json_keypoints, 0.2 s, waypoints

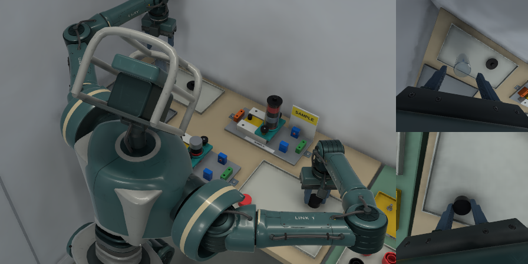R 456 -253 25, -1 -1 -100, -71 70 0, 38. L 504 482 153, 0 2 -100, 43 -90 -2, 70. Base. Camera -390 -606 1192, 49 49 -72, 71 -70 1
{"right": {"points": [457.6, -252.3, 144.8, 477.0, -274.0, 24.8, 435.6, -232.9, 24.8]}, "left": {"points": [504.3, 479.9, 273.2, 523.2, 441.3, 152.5, 484.9, 522.4, 153.9]}, "base": [0.0, 0.0, 0.000]}

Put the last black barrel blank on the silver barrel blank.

{"right": {"points": [455.4, -246.3, 160.7, 471.5, -264.4, 40.7, 437.1, -230.2, 40.8]}, "left": {"points": [504.6, 479.4, 273.0, 523.3, 440.5, 152.4, 485.5, 521.9, 153.7]}, "base": [0.4, 0.6, 0.000]}
